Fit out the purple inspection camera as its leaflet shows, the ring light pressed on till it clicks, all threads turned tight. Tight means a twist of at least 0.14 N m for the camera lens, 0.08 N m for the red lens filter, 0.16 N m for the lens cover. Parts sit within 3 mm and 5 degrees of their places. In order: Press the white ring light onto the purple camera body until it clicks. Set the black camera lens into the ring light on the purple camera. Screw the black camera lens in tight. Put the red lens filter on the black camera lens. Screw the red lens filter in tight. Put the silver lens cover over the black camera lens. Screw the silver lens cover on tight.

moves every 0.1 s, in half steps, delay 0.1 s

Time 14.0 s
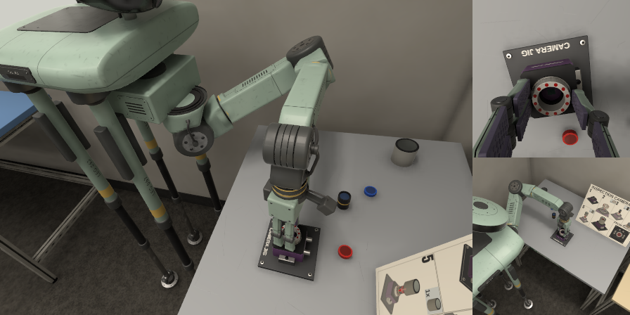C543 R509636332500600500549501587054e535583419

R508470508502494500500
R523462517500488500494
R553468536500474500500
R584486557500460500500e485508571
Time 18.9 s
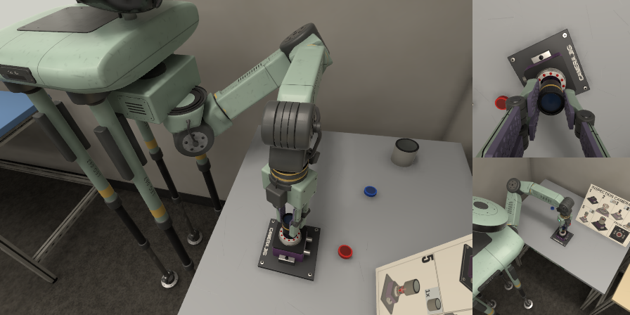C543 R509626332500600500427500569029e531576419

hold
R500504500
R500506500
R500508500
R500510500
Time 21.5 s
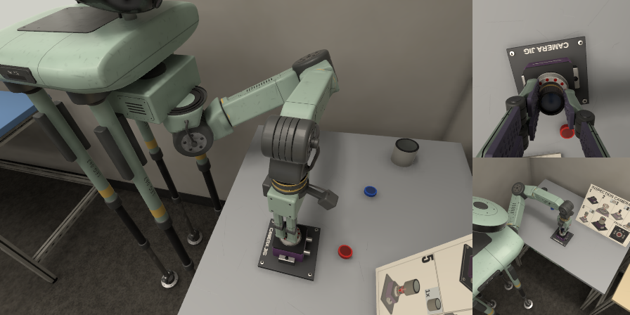C543 R510633332500600500564500577029e537590416

R498504498500618502500e500500502
R498502498500622502500e502506500
R498502498500620502500e500500502
R498502498500618502500e502504498
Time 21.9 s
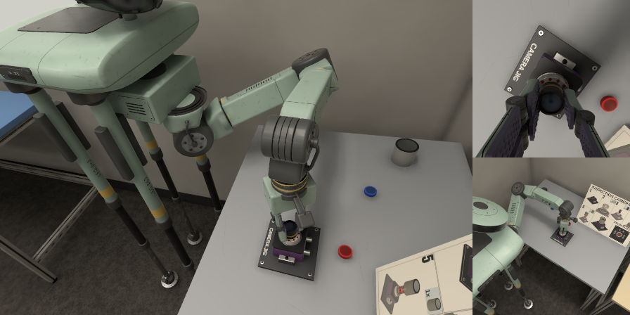C543 R510633332501600500600499501029e537590416

R498502498500618502500e500498500
R498502498500620502500e500500500
R496502498500618502500e502504498
R496502498500620502500e500500498
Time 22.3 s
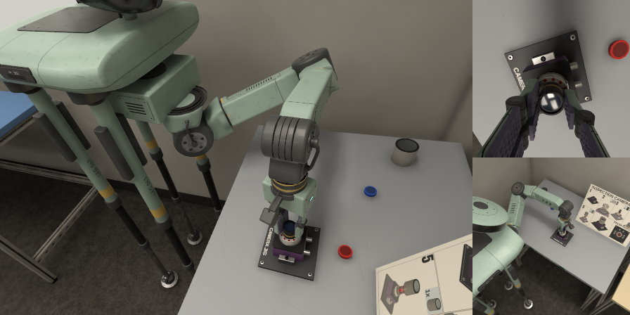C543 R510633332501600500567499426029e537590416

R496502498500622502500e502506496
R496502498500622502500e500500500
R496502500502622502500e502502500
R496502500502622502500e500498498
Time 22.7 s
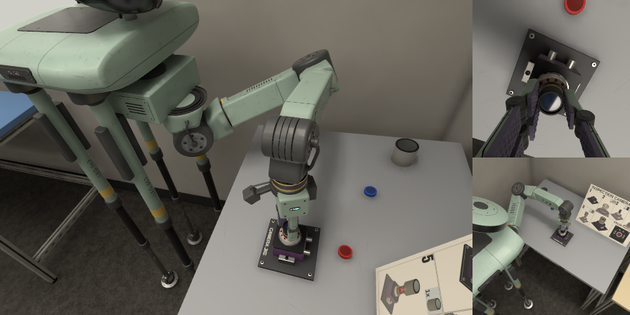C543 R510633332500600500486500401029e537590416

R496502500502618502500e500498498
R496502500500620502500e502506496
R498502500500620500500e500500500
R498502500500618500500e502508496
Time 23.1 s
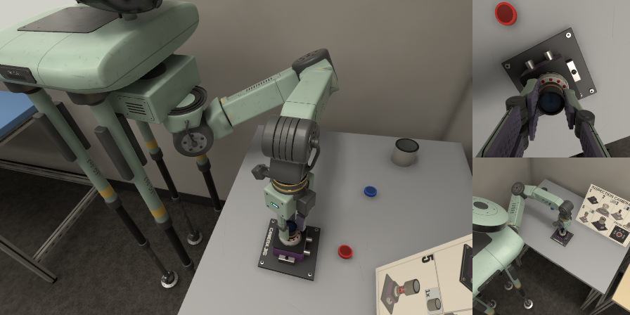C543 R510633332500600500416500446029e538591416

R498502500500612500500
R498502500500570500500
R498502500500528500500
hold
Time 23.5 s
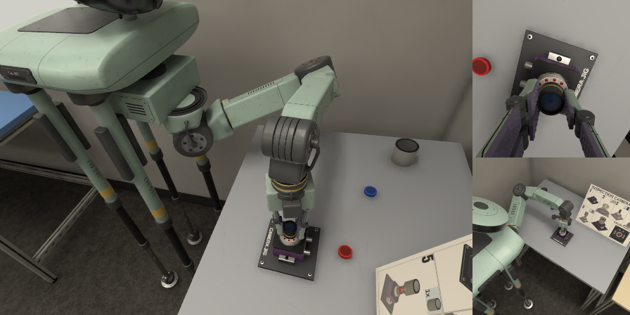C543 R510633332500600500400500506029e539595415

hold
R500500500
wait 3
R500500500500500500511
R498502502500492500500
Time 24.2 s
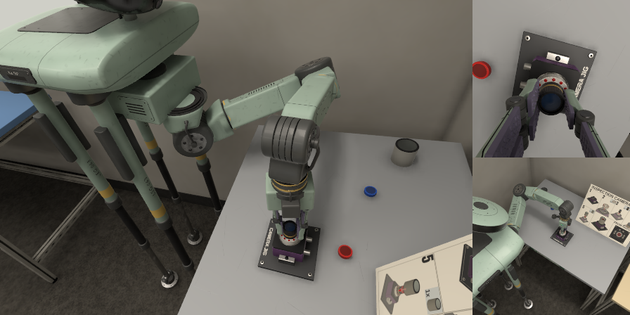C543 R510633332500600500400500507029e539595415

R498502502502450500500
R500502500502406500500
R502500500500380500500
R500500500500376500500e475438521
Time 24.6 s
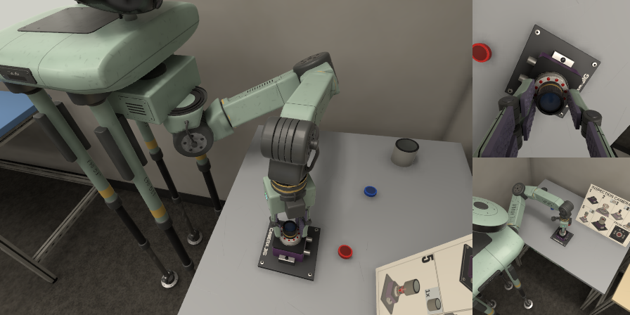C543 R509633332500600501407500462040e537588417

R500500500500378500500e481454515
R500498500500378500500e490478508
R500500500500378500500e500502502
R500500500500380500500e504510500
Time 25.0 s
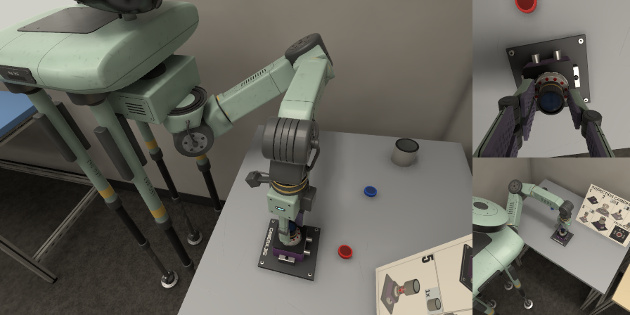C543 R509633332500600500472500404040e534582419

R500500500500378500500e500500502
R500500500500378498500e500498502
R500500500500378498500e500500500
R500500500500376500500e500500500
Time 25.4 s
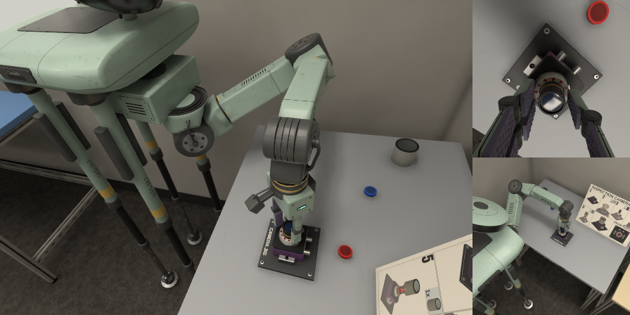C543 R509633332500600500557500418040e534582419

R500500500500376500500e502504500
R500500500500378500500e498498500
R500500500500378500500e498496500
R500500500500376500500e502504500
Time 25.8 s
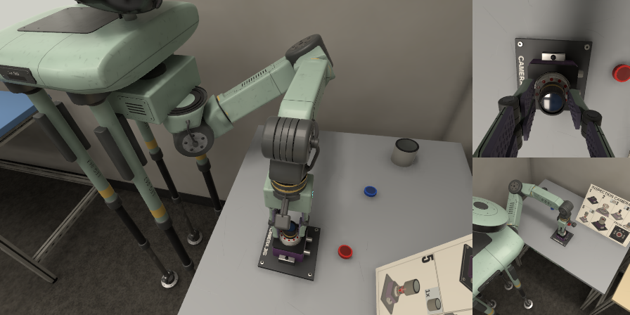C543 R509633332500600500600500493040e534582419

R500500500500376500500e504508498
R500500500500378500500e498498500
R500500500500378500500e498496500
R500500500500386500481e496492500
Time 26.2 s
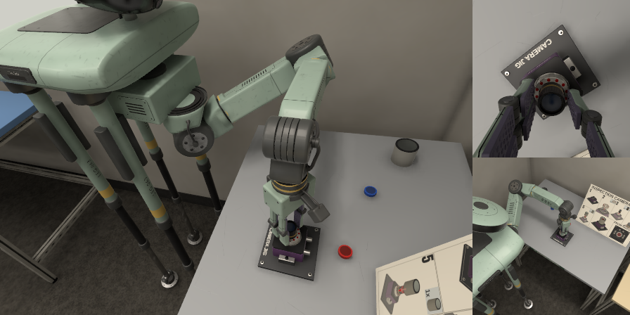C543 R509633332500600500567500574040e534582419

R500500500500426500500
hold
hold
R500500500500510500500
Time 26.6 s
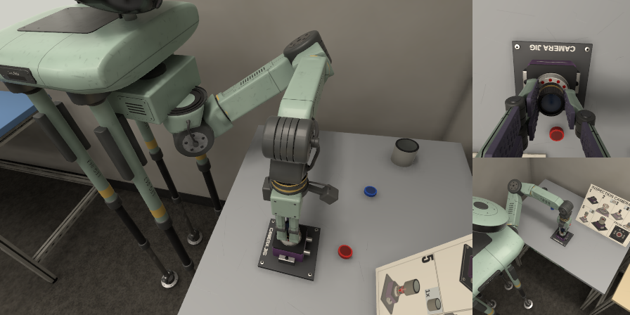C543 R509633332500600500529500596029e533581419

R500500500500550500500
R500500500500596500500
R500500500500618500500
R500500498500622500500e515538485
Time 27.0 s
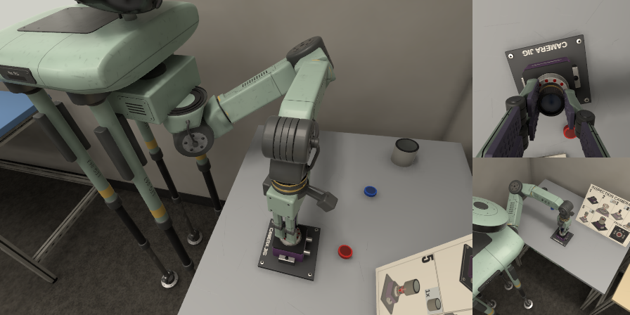C543 R509633332500600500569500572029e537588417

R500500498500622500500e510524490
R500500498500622500500e502504498
R498500498500624500500e502504498
R498500498500624500500e500500500
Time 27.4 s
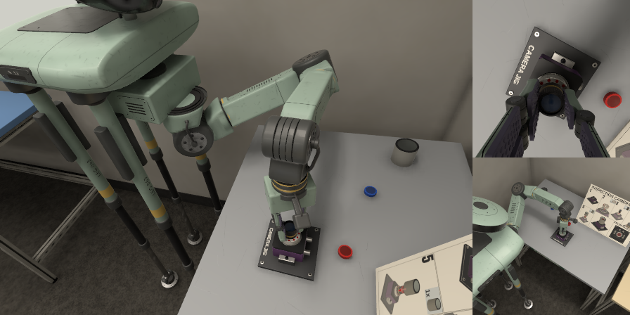C543 R510633332500600500600500492029e538591416

R498500498500624502500e500500500
R498500498500624502500e500500500
R498500500500624500500e498494502
R496500500500624502500e500498500
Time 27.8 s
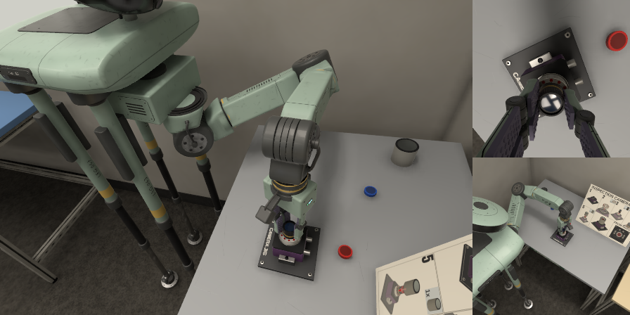C543 R510633332500600500556500417029e537591416

R496500500500624502500e500500500
R496500500500624502500e500500500
R496498500500624502500e502506498
R496498500500622502500e500498500
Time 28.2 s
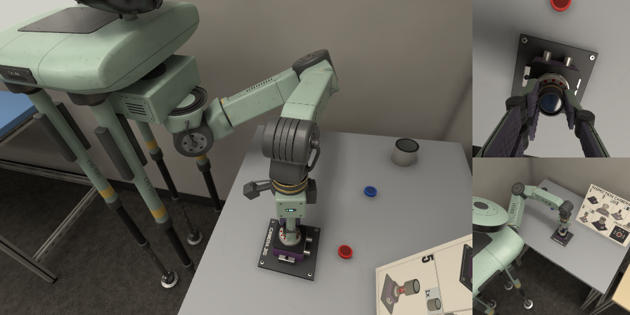C543 R510633332500600500470500405029e538591416

R496498500500626502500e498494502
R496498502500622502500e498496500
R498498502500620502500
R498498502500616500500
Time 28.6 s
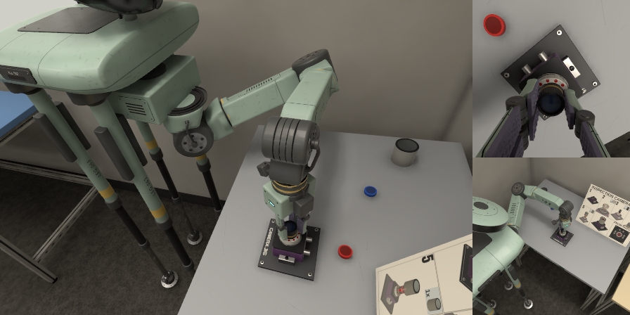C543 R510633332500600500407500464029e538593415

R498498502502574500500
hold
R498498502500504502500
hold
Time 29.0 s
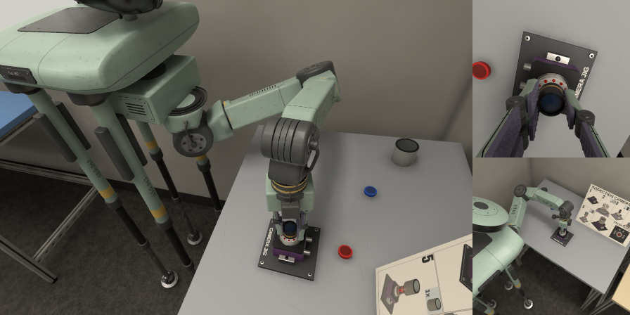C543 R510633332500600500400500508029e539597414

hold
R498498502500498500511
R498498502500490500500
R500500502500450502500e490472508
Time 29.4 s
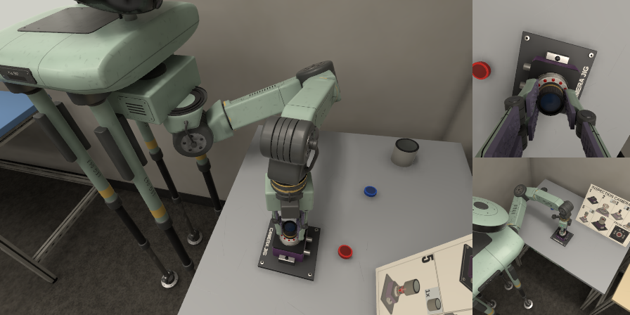C543 R509633332501600500400501505037e539597414

R502502500500406502500
R500500500500382500500
R500498500500378500500
R500498500500374500500
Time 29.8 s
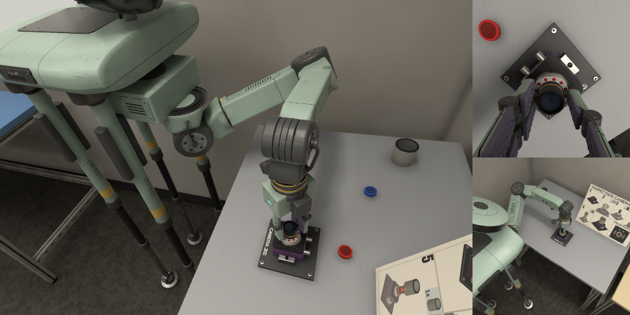C543 R509633332500600500425500434040e536586417

R500500500500378500500e488472508
R500500500500378500500e496490504
R500500500500376500500e498496502
R500500500500376500500e500502500
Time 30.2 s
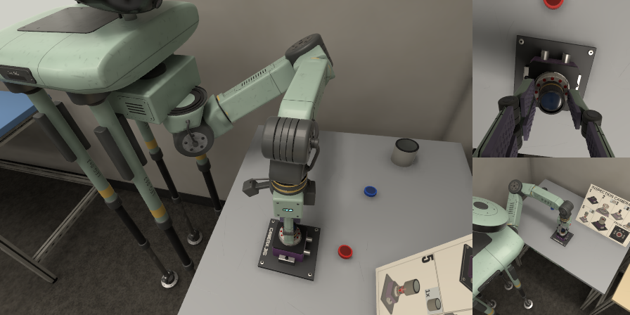C543 R510633332500600500504500400040e534582419

R500500500500376500500e504508500
R500500498500378500500e500498502
R500500500500378500500e498498500
R500500500500376500500e500502500
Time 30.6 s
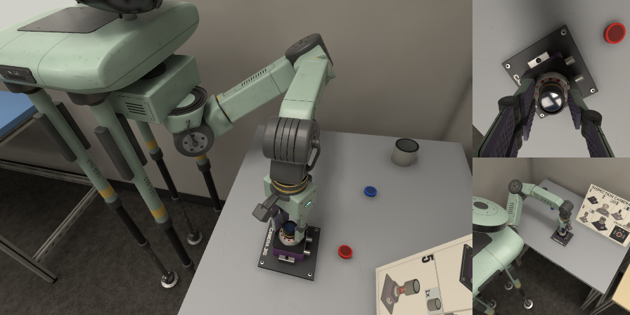C543 R509633332500600500581500442040e534582419

R500500500500378500500e500500500
R500500500500376498500e502502498
R500500500500378498500e498498500
R500500500500378500500e498496500
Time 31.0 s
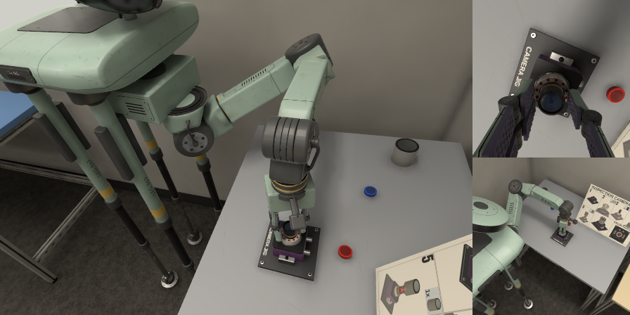C543 R509633332500600500596500526040e534582419

R500500500500376500500e502504500
R500500500500378500500e502506498
R500500500500388500481e500502500
R500500500500428500500
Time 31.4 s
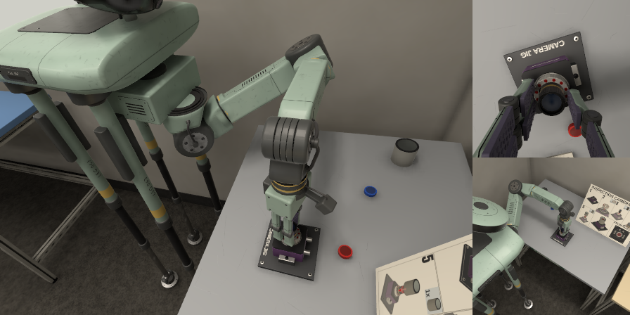C543 R510633332500600500541500591040e534582419

R500500500500472500500
hold
R500500500500510500500
R500500500500552500500
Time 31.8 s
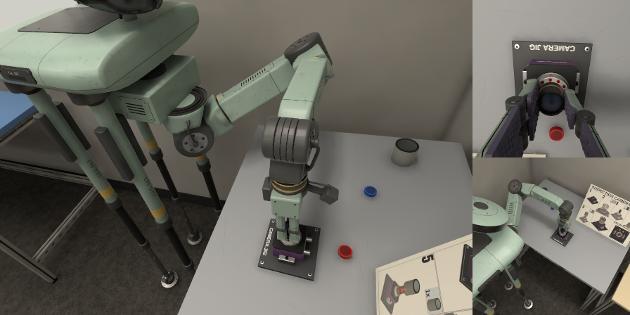C543 R509633332500600500532500595029e534582419

R500500500500596500500
R500500500500618500500e525562481
R500500500500620502500e514534487
R500500498500622502500e506514494
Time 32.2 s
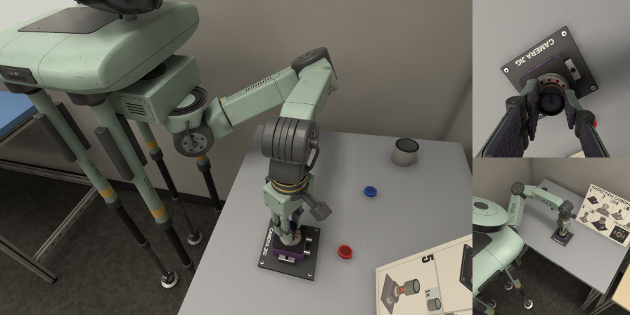C543 R510633332500600500589500545029e538591416

R498500498500622500500e500500498
R498500500500624500500e496490502
R498500500500622502500e500500500
R498500500500622502500e500500500
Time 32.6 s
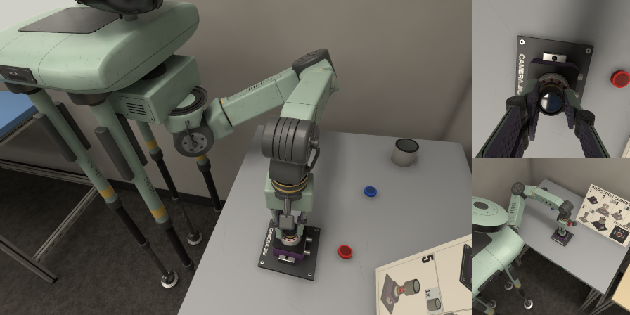C543 R510633332500600500591500459029e538591416

R498500500500622502500e500502498
R498500500500624502500e500502498
R498500500500626502500e500500498
R498500500500622502500e500500498
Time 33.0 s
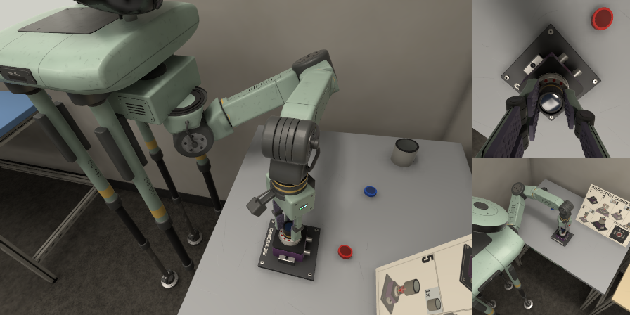C543 R510633332500600500525500403029e537591416

R496498500500624502500e498494500
R496498500500624502500e498494500
R498498500500624502500e502504500
R498498500500624502500e500500498
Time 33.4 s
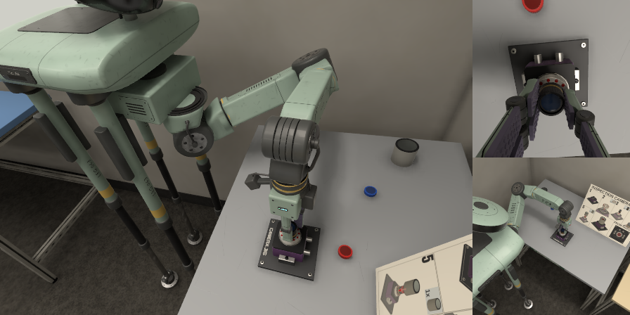C543 R510633332500600500440500420029e537591416

R498498502502624500500e504508496
R498498502500624500500e508524490
R498498502502614502500e504512494
R498498502502574500500
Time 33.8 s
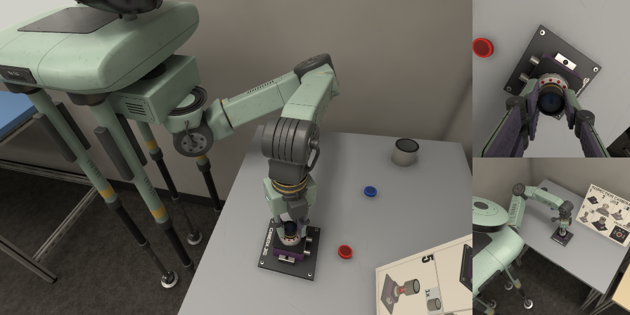C543 R510633332500600500400500496029e538593415

R498498502500528500500
Re498494502
hold
hold
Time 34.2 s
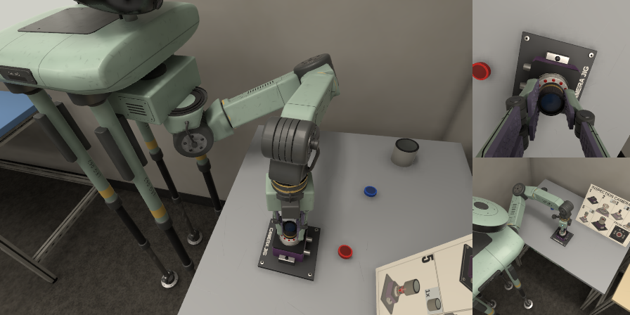C543 R510633332500600500400500509029e538593415

R500500500500500500500
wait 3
R498498502500498500511
R498498502500490500500
R498498502500450500500
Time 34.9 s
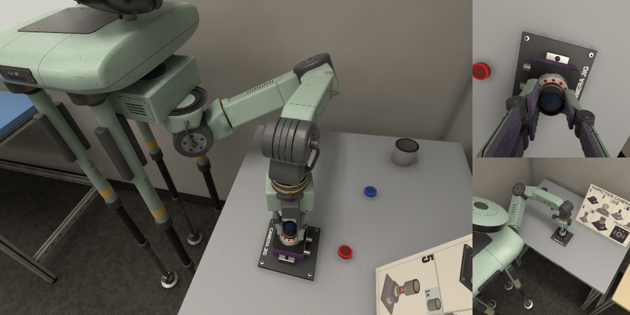C543 R509633332500600500400500508031e538592416

R500500500500406500500
R502500500500384500500
R502500500500378500500
R500500500500380500500e486470509
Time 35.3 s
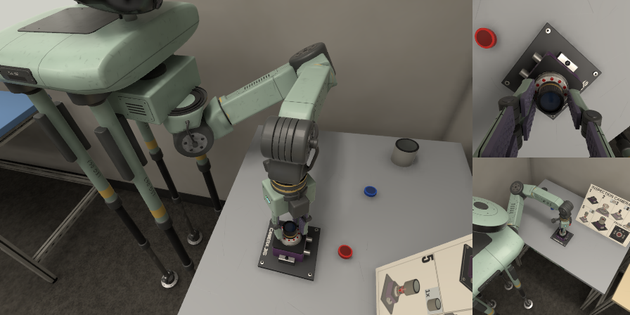C543 R509633332500600500417500444040e534583418

R500500500500382500500e500500500
R500500500500380500500e500500500
R500500500500382500500e500500500
R500500500500378500500e504508500
